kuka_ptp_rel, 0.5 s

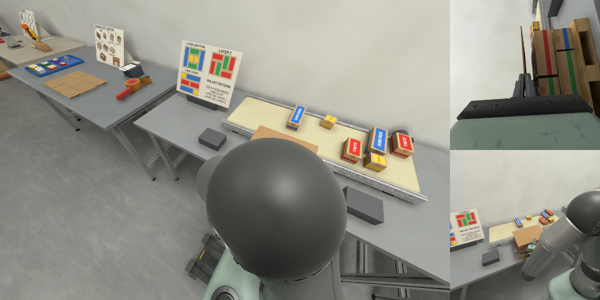R joints -89 23 -20 139 -73 88 69, 331 185 106, 82 -57 0, 0 0 -100, 2. Torso joints 356. Base. Camera -2 188 550, 55 32 -77, 50 -86 0

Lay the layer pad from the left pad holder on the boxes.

PTP_REL {A1 0.47, A2 1.58, A3 0.19, A4 1.13, A5 -0.05, A6 -1.23, A7 2.47}
GRIP(0.0)
